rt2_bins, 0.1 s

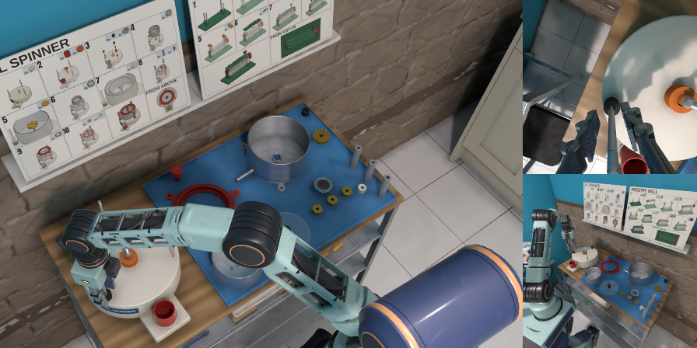R 574 253 131, 0 0 -100, 42 -91 0, 34. Base. Camera -3 525 1445, 32 -48 -82, -78 -62 6

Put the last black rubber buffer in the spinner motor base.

0 117 131 143 128 126 125 191 128 128 128
